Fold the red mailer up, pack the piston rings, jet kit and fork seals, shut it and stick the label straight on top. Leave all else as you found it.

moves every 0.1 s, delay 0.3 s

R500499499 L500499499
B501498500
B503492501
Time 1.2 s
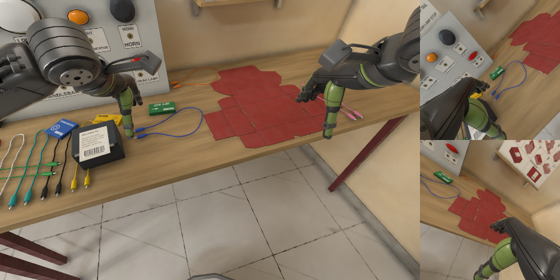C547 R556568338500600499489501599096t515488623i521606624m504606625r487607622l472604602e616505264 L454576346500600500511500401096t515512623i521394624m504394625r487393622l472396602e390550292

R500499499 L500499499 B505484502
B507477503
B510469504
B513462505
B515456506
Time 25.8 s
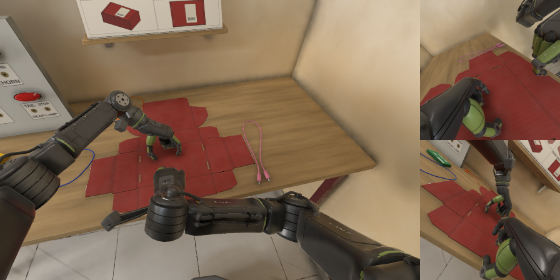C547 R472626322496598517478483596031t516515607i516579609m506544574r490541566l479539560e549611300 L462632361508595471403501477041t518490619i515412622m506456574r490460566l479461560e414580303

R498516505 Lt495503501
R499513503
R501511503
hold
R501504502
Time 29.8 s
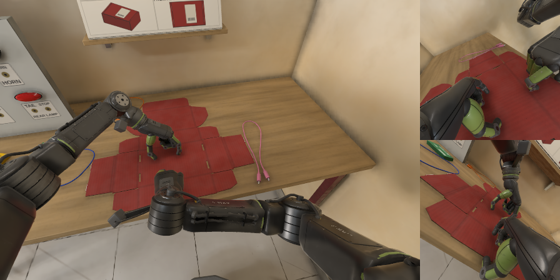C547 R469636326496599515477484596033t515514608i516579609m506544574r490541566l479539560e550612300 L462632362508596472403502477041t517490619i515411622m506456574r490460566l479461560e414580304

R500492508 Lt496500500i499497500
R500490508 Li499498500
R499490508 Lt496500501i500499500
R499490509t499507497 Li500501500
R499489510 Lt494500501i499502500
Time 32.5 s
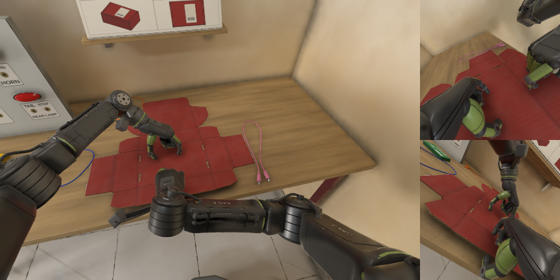C547 R470635328496598518478482596031t516515607i516579609m506544574r490541566l479539560e551612299 L462632362507596471403501477043t517492620i516412622m506456574r490460566l479461560e414580303

R497478518506500501500i502488496m500500497r500500497l501501497
R495482522505500501500t502515496i502490497m500500497r500500497 Lt495496499
R494487525505500502500t502511495i501496500m500500497l500500498
R495493525506500502500t500494501i498509505m500500502r500500502l500499504 Lt495496500
R496499525506501501500t500492502i498508506m500500506r500500505 Lt495496500
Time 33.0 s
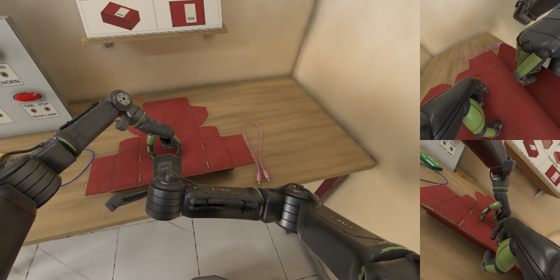C547 R468625336494597525478474594009t517528606i519561603m506544571r490541563l479540556e549607304 L462632362507596471403500477043t517492620i515412622m506456574r490460566l479461560e414580303

R496503523505501501500t499494502
R497508520505500501500t500500501i500499500m500500503 Lt494496500
R498511516506500502500t500509498i501492497m500500499r500500499l500500499 Lt495496500i499511501
R499511512505500502500t501518493i503485492m500500497r500500497l500500497
R499508509503500501500t502523489i504482489m500500497l501500497
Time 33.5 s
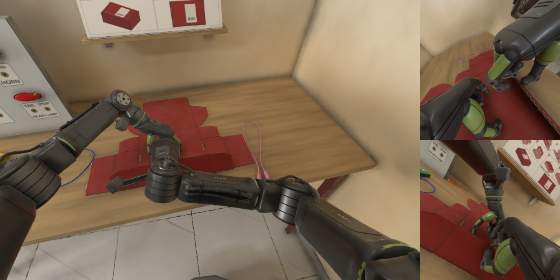C547 R466622348492593535479464591014t518526606i518566608m506543574r490540565l479539559e548605307 L462632362507596471403501477042t517491620i515412622m506456574r490460566l479461560e414580303

R500503506t502518493i502488494m500500497r500500497 Lt495497499
R501499502500499500500t499491506i497511507m500500502r500500502l500500502e503497503 Li500510500
R504490497499497499500t499484506i497519507m500500503e507494505
R510477488496494499500t498482505i497519505e513492508 Lt495497500
R519471481494492498500t499486502i498509501r499500502l500500501
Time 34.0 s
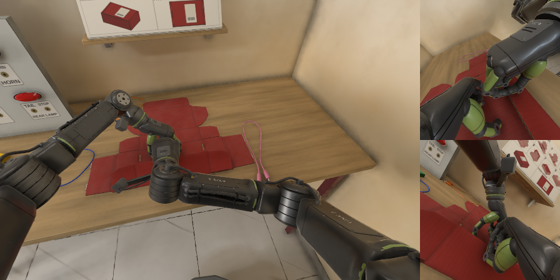C547 R464625353490591541480457588000t518540601i520552601m506543571r491540562l479539557e549605306 L462632362507596472403501477042t517491620i514413622m506456574r490460566l479461560e414580303

R531478481494493498500t496481503i497512503 Lt495497500i499510499
R540489483493495498500t497482503r500500501 L498517495t495498503i499508503
R547498484493496497500t499492503e544497496 L498508495t497497504i499507504
R550501484493497497500t501501501e548495493 L497502491502500501500t495502505i499500505
R549501484493497497500e548494489 L498500480507500502500t495503503i500498503
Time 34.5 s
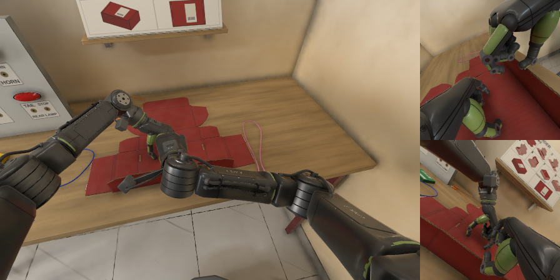C547 R473614345488593535470463588024t516519607i517573609m506543574r490540566l479539559e558602309 L462632362508596471403501477042t517492620i515413622m506456574r490460566l479461560e414580303

R549501483493497497500t500503500e548492485 L499499469511500503500t497507501i501496501
R549500481493497497500e550489483 L499500461515500504500t500509500i501493499
R549501482493497497500e550485479 L501500459517500503500t504508499i501491498
R546506485493498497500e548483476 L502500463516500503500t503499500i501498500m500500499r500500499l500500499
R538514489495498498500 L503502470513500502500t503489500i501509501m500500497r500500497l500500497
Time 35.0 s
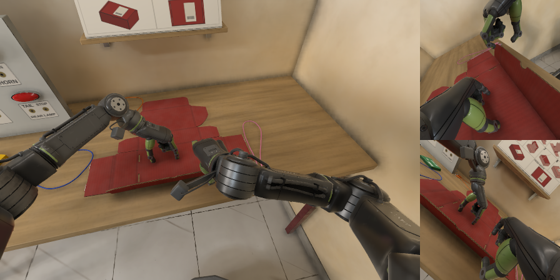C547 R499614335491597522463476590035t515512610i515580611m506543574r490540566l479539559e583600302 L462631354504598481403499477044t510493625i514412627m506456574r490460566l479461560e402581294

R522527494497499499500 L502506479508501501500t501503500i500498500m500501500r500500499l501500500
R508532499498500499500 L501511486504501501500i500497499m500500501r500500501
R501520500 L500518492501500501500t504510499i501494498m500500502l500500502
L497522496t508509500
R498500500 L495522496t510509499
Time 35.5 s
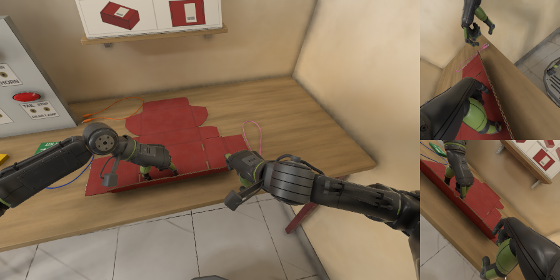C547 R519621328494599512459486590034t515513610i515580611m506543574r490540566l479539559e606594290 L462631339499600508403500478046t512494625i514410627m506456572r490460564l479461558e387582280

Lt512509500
Lt514510500
Lt515510500
Lt516511499i501496500
L494522496t517511498
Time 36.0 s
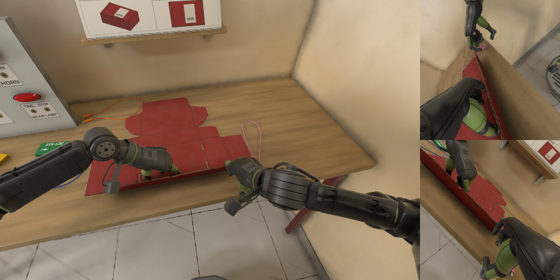C547 R520626328495599512459487590034t515513610i515580611m506543574r490540566l479539559e606595289 L463632339498599512402500478052t508498624i514406625m506456574r490460566l478461560e386583280

R497499501 Lt519512498i502495500
R497499501 Lt517508499
Lt516505499
Lt515503499
hold
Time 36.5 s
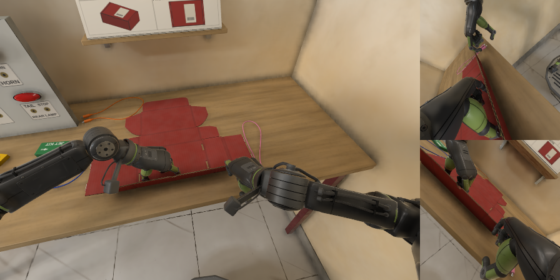C547 R519626328495599512459487590034t515513610i515580611m506543574r490540566l479539559e606595289 L463632339498599512402501479058t512504624i514406625m506456574r490460566l478461560e386583279

Lt512499500
R498500509 Lt511498501
R495501522 Lt511496501
R492500530
R490498531i500501501 Lt510495501
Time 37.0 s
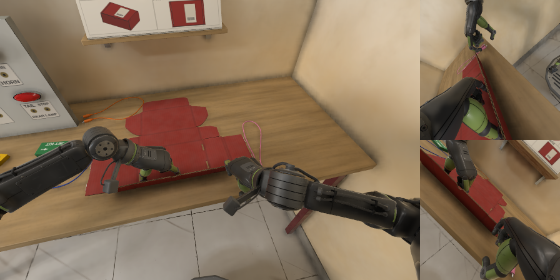C547 R519626328495599512459487590034t515513610i515580611m506543574r490540566l479539559e606595289 L463632339498599511402501479062t517508623i515404625m506456574r490460566l478461560e386583279

R487497529 Lt510494501
R483497526t500500499i500501499 Lt509493501
R478497519e477501518 Lt509492501
R473497513t501501499i501500498e474502518 Lt509491501
R472498506t500503500i500497500 Lt508490501i501499500
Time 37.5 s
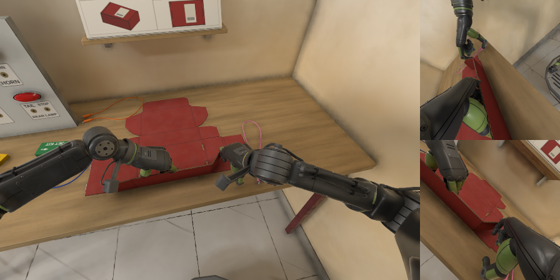C547 R515625342495599512459487590034t515513610i515580612m506543574r490540566l479539559e600596295 L463632339498599511402501478062t517507624i515404625m506456574r490460566l478461560e386583279

R475500500t501510498i501490497m500500498r500500498l500500498 Lt508489501
R481500498t501516496i502485495m500500497r500500497l501500497 Lt508489501i502501500
R486500498t502522493i503480491m500500497 Lt507488502i501502501
R488500498t505523490i504482490m500500497r500500497l501501497
R487499498t507521491i503487494m500500497r500500497 Lt507487502i502503501
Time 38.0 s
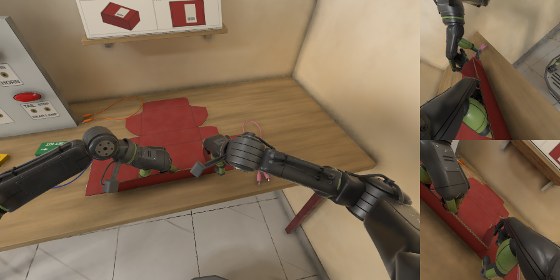C547 R502624348495599511459487590028t515517609i516576609m506543573r490540566l479539559e587598303 L463632339498599511402500478061t517505624i515402625m506456574r490460566l478461560e386582279

R486497498t508520491i501492498m500500497l500500498 Lt506485502
R489497500t504519492i501492500m500500497r500500497l500500498 Lt505484502
R491498500t504519492i501493500m500500497l500500498 Lt504483502i505503501
R491499499t504517493m500500497r500501497l500501498
R489501498t503512494i499496499m500500497l500501498 Lt503482502i506504502
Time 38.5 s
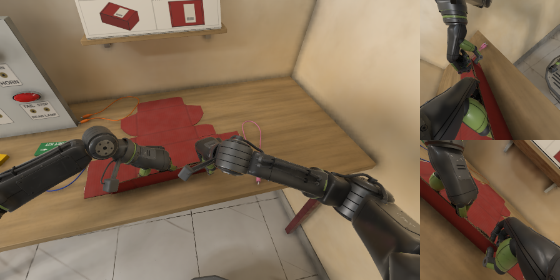C547 R497625346495599511459488590002t515532604i520554600m506544568r490540561l479540555e581599305 L462632339497599510403500477061t518506624i512404625m506456574r490460566l478461560e386582279

R487502496t504509496i497500500r499501498 Lt503481502i507504502
R487502495t505515491i498494497m500501499r499501499l500501499 Lt502480502
R491501497t505520487i501487491 Lt502479501
R493500497m500501499r500502499 Li507505501
R492500496500499500500t504523486i503482489 Lt501479501i508506501
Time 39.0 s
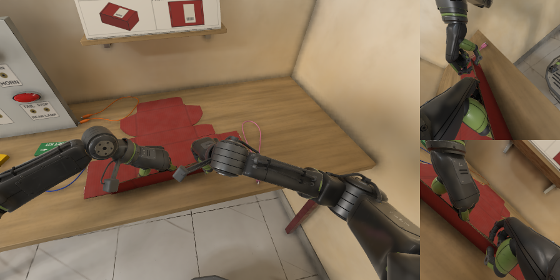C547 R494625345494599512460487591000t515534606i520555605m506544564r490541557l479541552e578600305 L462632339497599510403500476061t517506624i512403625m506456574r490460566l478461560e386582279

R491501495 Lt501478501
R490501494i503482488 Lt500477501i508508502
R490501494t505524484i503483489
Lt499476501i507509503
Li507510503
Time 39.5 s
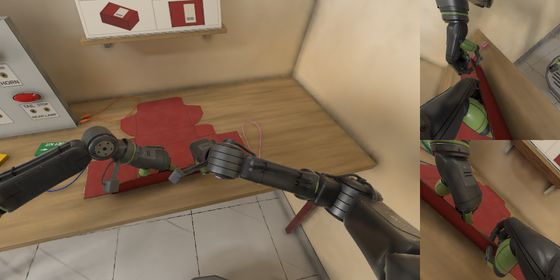C547 R493625344495599512460487591000t515535606i519556606m506545563r490543556l478541551e577601305 L461632339497599510403499476061t517505624i514402624m506456574r490460566l478461560e386582279

Lt499475501
Lt499475501i508510502
Rt505522485 Li508510502
R492500495t503512494i502491496 Lt498474501i508511502
R493498496t500499500i500499500
R495493498t500498500i499502500 Lt498474501
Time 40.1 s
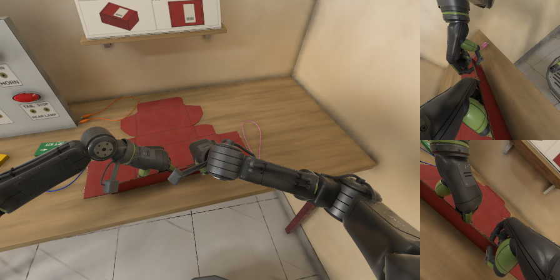C547 R493625344495599512461487591000t515535607i519556606m506545563r490543556l478541551e576601305 L461632339497599511403500475060t517505624i515403625m506456574r490460566l478461560e385582279

R498486500t501496500i499504499 Lt498474501
R504481504500499499500t500490499i498513500m500499503r500498502l500499501 L500520495i505512501
R508478507500498500500t500490499i498514501m500499506r500497504l500499503e506486509 L500516495t498478502i505511502
R510480511500495500500t501488497i498514500r500497504 L501509500498504499500t498479502
R510486513500491500500t500488500i498512501m500500506r500499506l501499505 L501500509497504498500t499482501i503511502
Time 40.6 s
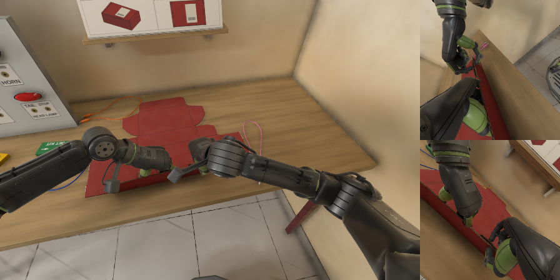C547 R493621343495599512459487590007t516530608i519559606m506545563r490543556l478541551e577600306 L462632339497599510403500475058t515503624i517403625m506456574r490460566l478461560e387582279

R510492516500487500500t500493501i499507501m500500506 L502498524494503498500t501495500i498507500
R511496519501484501500l500500503 L502501540491501498500t502505499i495502499
R512497519501482501500r500500502l500500502 L503501535493500498500t501507497i496500495
R512498519501481501500m500500501r500500502l500500502 L502501516497500499500t499501497i498499499
R511497518501482501500 Lt499482499i500517499m500500498r500500498l501500498
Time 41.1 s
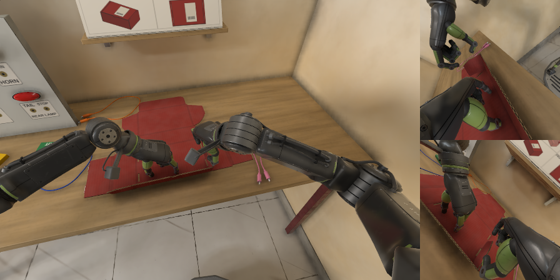C547 R497613349493599511445486582031t516515607i516578608m506544572r490540564l479540557e584593308 L463631345499600503402500478041t515491626i518412626m506456574r490460566l478461560e390582282

R510498518501482501500 Lt501466497i502531494m500500497r500500497l501500497
R510498519501482502500 Lt502469496i503531492m500500497r500500497
R511498520501482502500 Lt501485497i502513495m500500497r500500497l501500497
R509498514501486501500 Lt498527501i497472503m500500502r500500502l500500502
R504498505 Lt497531501i497469504m500500502r500500502l500500502
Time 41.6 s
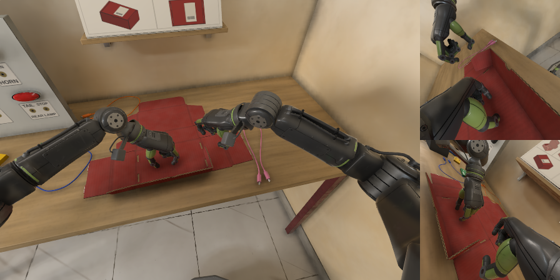C547 R503612360487599510421484559032t516515608i516579608m506544574r490540566l478540559e592586307 L463631351500600498402500478013t516473623i517435621m506456572r490460564l479461558e396582289

L500498499t502526500m500500503l500500503
Lt503514498m500500502r500500501
Lt501504499r500500501
Lt498500499
Lt499498500
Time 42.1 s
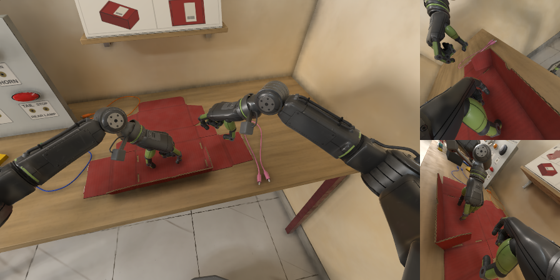C547 R506611365484598508413482545032t516515608i516579608m506544574r490540566l478540559e593583308 L463631351500600498402500478044t517494622i515413622m506456573r490460565l479461559e396582289

R501499497 Lt497498500
hold
R501499498
hold
Lt501500500
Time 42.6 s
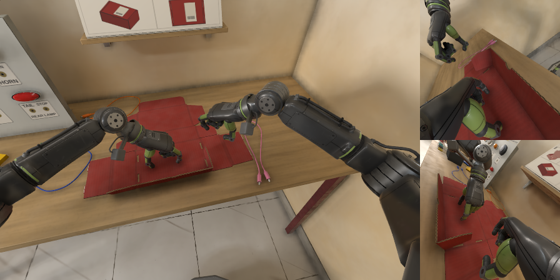C547 R506611364484598508413482546032t516515608i516579608m506544574r490540566l478540559e593583308 L463631351500600498402500478045t515494621i515412622m506456574r490460566l479461559e396582289

Lt500501500
R501499499 L501499499
R502499499 L502499499t501500500 B500501500
R503499498 L503499499t501500500 B501502501
R504499498 L504499498 B501503501
R506500499 L505499498 B501504501
R507500498 L507499498500501500500 B501506501
R508499497 L508499498 B502507502
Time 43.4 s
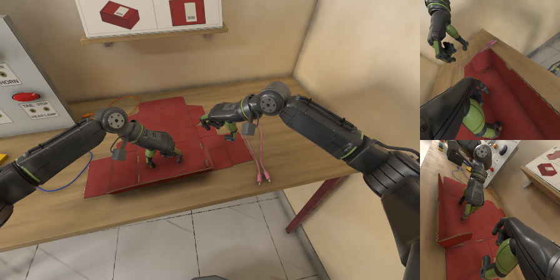C547 R507611364484598508413482546032t516515608i516579608m506544574r490540566l478540559e594583307 L464631351500600498402500478045t515494621i515412622m506456574r490460566l479461559e396582289

R509498497500501500500 L508499499 B502507503
R510499498 L510499499 B502508503
R512499497e510495495 L512499498500501500500 B503509503
R514499497 L513499497 B503510503
R514499497500501500500 L513500498e506498506 B503511503
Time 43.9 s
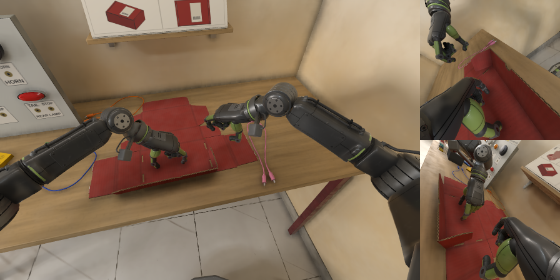C547 R511612364485598509413482546032t516515608i516579608m506544574r490540566l478540559e598583305 L468631351500600498402500479045t515494621i515412622m506456574r490460566l479461559e398583290

R515499496 L515499497 B503512503
R516499496 L516498497501501500500 B504512504
R517499496500501500500 L516499497 B504513504
R517499496 L517499498500501500500 B504514504
R518499496500501500500 L518499497 B504514504
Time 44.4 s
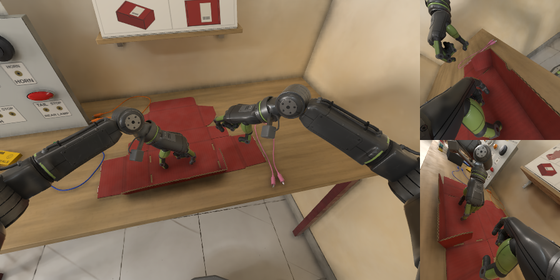C547 R519611362484598509414482547032t516515608i516579608m506544574r490540566l478540559e603581301 L475631350500600498402500480045t515494621i515412622m506456574r490460566l479461559e401583293

R519499495 L518499496500501499500 B504515505
R520500495500501500500 L519499496 B504515505
R519499495 L519499496500501500500 B504516505
R520499495500501500500 L520499497 B504516505
R520499495 L520499497500501500500 B505516504
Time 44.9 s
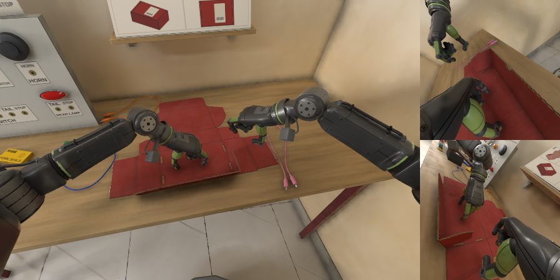C547 R529612360485598509414482549032t516515608i516579608m506544574r490540566l478540559e610579295 L485631349500600498402500482045t515494621i515412622m506456574r490460566l479461559e407584296

R520499495500501500500 L520499496 B505516504
R521500495 L520499496501502500500 B505516505
R520499495500501500500 L520499496 B504516506
R520499494 L520498496 B504517505
R520499494500501500500 L520499495500501500500 B505517505
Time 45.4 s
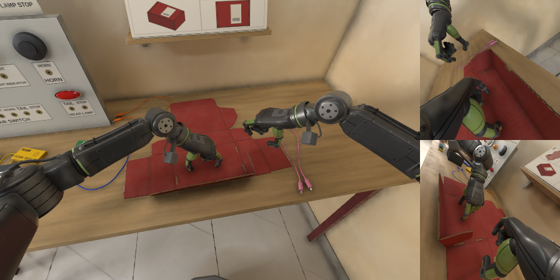C547 R540612358485598510415482550032t516515608i516579608m506544574r490540566l478540559e617577288 L496631348500600498401500483045t515494621i515412622m506456574r490460566l479461559e414585300

R520499494 L519499495 B505516505
R519499495499501500500 L519499496500501499500e514497506 B504515505
R520499495 L519499496 B504515504
R519498494500501500500 L518498496500501500500 B504515504
R518499494 L518499496 B504515504
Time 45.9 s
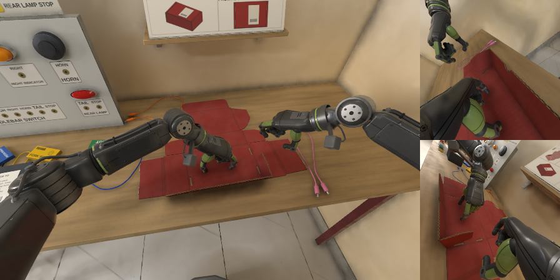C547 R552612356485598510416482551032t516515608i516579608m506544574r490540566l478540559e623572280 L508631346500600498401499486045t515494621i515412622m506456574r490460566l479461559e422585303

R517499495500501499500 L516499496501501500500 B504514504
R516499495 L516499496 B504513504
R515499495500501500500 L516498496500501500500 B504513504
R515499495 L515498496 B503512504
R513499495500501500500 L513499496 B503511504
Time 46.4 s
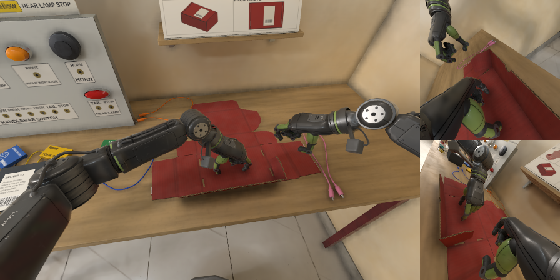C547 R562612353485598510417482553032t516515608i516579608m506544574r490540566l478540559e627568273 L518632344500600498401499487045t515494621i515412622m506456574r490460566l479461559e430585305

R512499495 L512499496 B503510503
R512499496 L511499497500501499500 B503509503
R510499497500501500500 L510499497 B502509503
R509499497 L509499497 B502508502
R507498496 L507499497 B502507501
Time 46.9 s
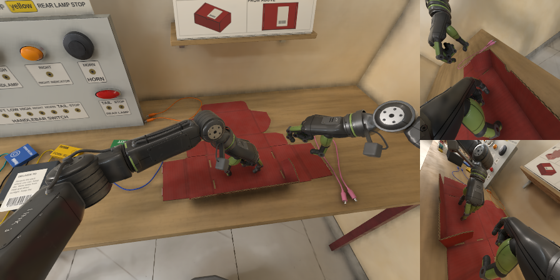C547 R570612351485598510418482554032t516515608i516579608m506544574r490540566l478540559e629563268 L526631343500600498401499488045t515494621i515412622m506456574r490460566l479461559e436584307

R506498497 L506499497 B502505502
R505499497 L505499498 B501504502
R504499498 L504499498500501500500 B501504501
R503499498 L502498498
L500498499
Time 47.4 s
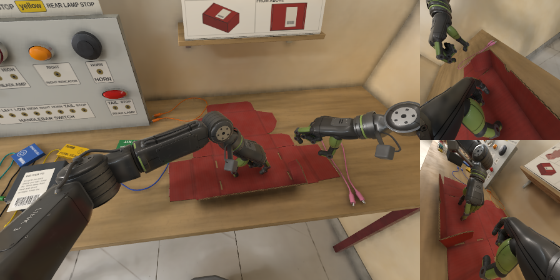C547 R575612350486598510419482555032t516515608i516579608m506544574r490540566l478540559e630560266 L531632342500600498401500489045t515494621i515412622m506456574r490460566l479461559e441585307

hold
hold
hold
hold
R499507513500492499500 L498503500501499500500
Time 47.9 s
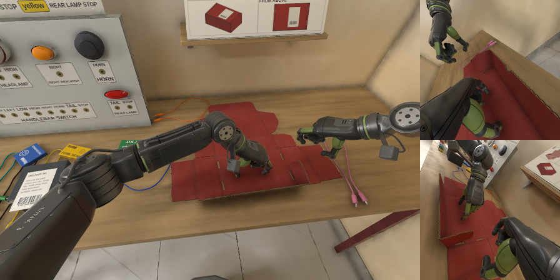C547 R577612350486598510418482555032t516515608i516579608m506544574r490540566l478540559e630560265 L532631342500600498400500490045t515494621i515412622m506456574r490460566l479461559e442585307

R499516527500484498500 L497507501502499500500
R498520533499481498500 L497507502502499500500t499500500
R498519533499481497500 Lt498500500
R498519533499481497500
R498519532500482497500 Lt496500500
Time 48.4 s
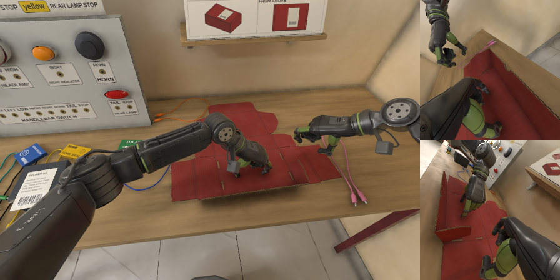C547 R577615356486599508412483545032t516515608i516579608m506544574r490540566l478540559e627569273 L532632343500600499401500489045t516494621i515412622m506456574r490460566l479461559e442585307

R498518528500483497500
R499517524500485497500 Lt495500500
R498518517500490498500
R498521508500495498500 Lt494500500i500501500
R499516502 Lt494499500
